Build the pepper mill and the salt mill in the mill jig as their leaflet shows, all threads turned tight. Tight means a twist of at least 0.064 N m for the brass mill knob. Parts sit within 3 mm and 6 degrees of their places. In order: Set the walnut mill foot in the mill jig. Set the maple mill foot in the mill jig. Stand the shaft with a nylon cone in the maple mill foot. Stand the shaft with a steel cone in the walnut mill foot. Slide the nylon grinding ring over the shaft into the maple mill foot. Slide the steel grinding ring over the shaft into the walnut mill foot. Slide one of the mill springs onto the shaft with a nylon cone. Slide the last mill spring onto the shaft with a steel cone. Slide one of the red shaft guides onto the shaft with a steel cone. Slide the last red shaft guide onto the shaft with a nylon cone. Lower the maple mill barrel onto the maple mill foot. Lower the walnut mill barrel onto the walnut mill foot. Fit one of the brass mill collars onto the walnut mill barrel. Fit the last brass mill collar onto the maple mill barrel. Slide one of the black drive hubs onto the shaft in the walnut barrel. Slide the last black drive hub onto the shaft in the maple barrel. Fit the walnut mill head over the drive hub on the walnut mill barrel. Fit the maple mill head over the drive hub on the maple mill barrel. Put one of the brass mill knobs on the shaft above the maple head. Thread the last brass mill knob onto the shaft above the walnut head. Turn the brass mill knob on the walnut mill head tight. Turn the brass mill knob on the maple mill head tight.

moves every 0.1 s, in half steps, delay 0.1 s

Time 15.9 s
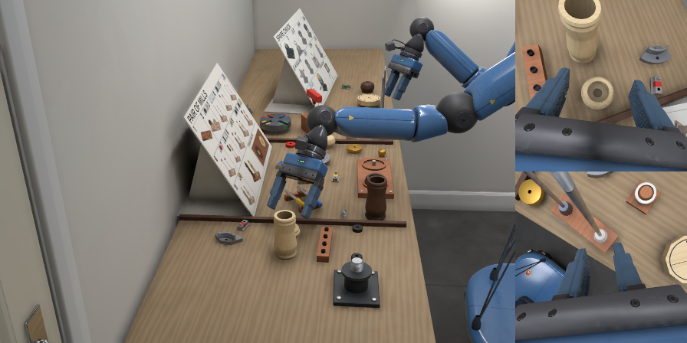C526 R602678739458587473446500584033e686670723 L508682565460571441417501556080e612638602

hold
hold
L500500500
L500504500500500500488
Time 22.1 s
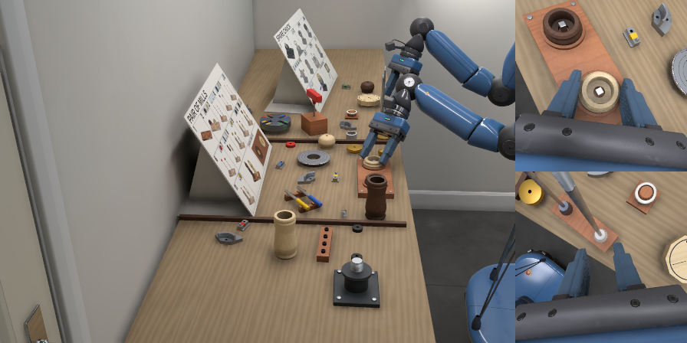C526 R602678739458587473446500584033e686670723 L571688642450571449429500570052e660669625

R471512480
R468512480 L500502500
R475510483
R486506490
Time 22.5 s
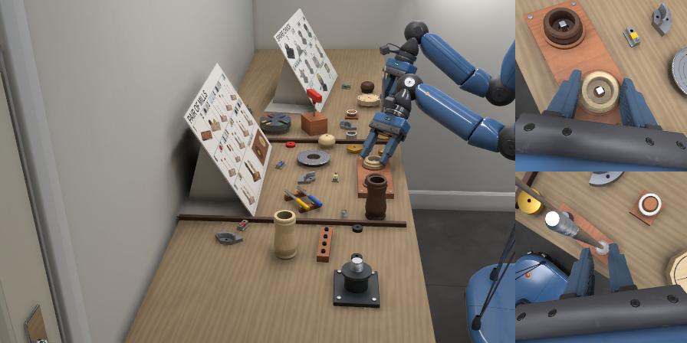C526 R597680735458587473445500584021e684670722 L571688643450570449429500570056e660669625

hold
hold
R503500501500500500478 L502494499
L502478499
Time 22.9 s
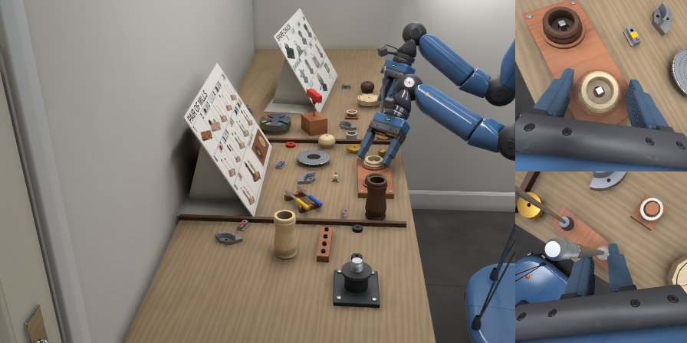C526 R596681734458587473445500584015e684670722 L571688643450571449429500570070e660669624

R500500500 L502460499
L513456494502502499500
L532464487502504499500
L562482471502508496500
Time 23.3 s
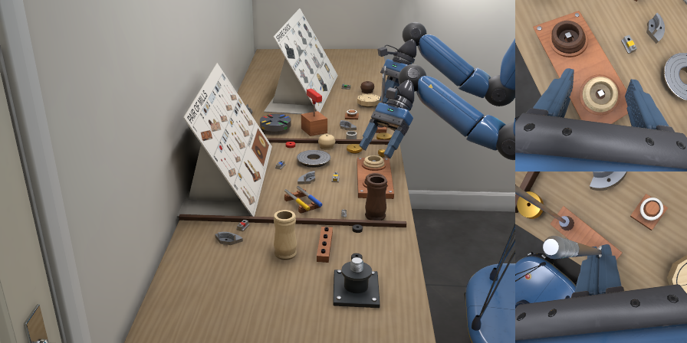C526 R596681734458587472445500584005e684670722 L573681642450571451429500571070e660669625

L588500456506512494500
L603514449506514494500
L608520446505514492500
L609522444505514490500
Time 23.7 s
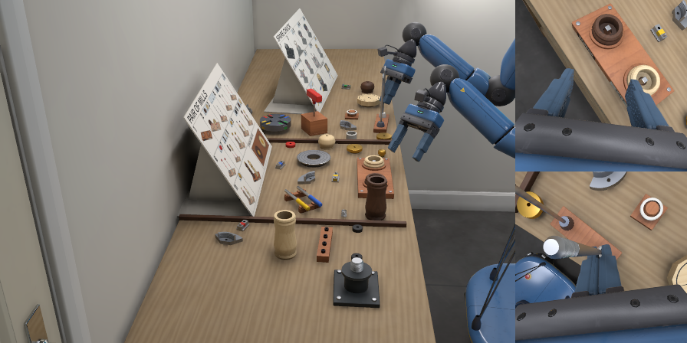C526 R596681734458587472445500584005e684670722 L593681632448575458437499577070e674674614

L604524444506514491500
L591522452505512492500
L571518462503508493500
L539510480
